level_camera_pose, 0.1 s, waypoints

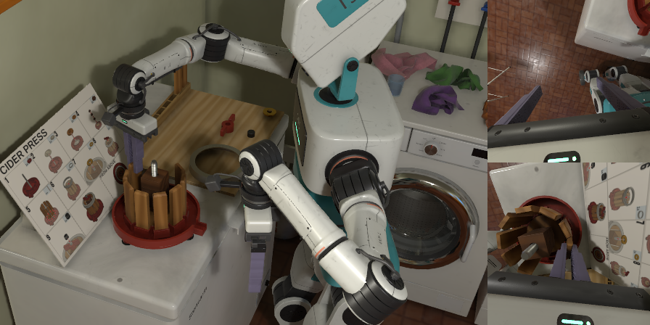R -229 1073 1337, 0 100 0, -78 0 62, 11. L 64 985 935, 0 100 0, -5 0 100, 128. Base. Camera 1243, 3 62 79, 100 -5 0
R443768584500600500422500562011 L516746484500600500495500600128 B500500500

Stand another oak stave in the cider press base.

R443769584500600500422500562000
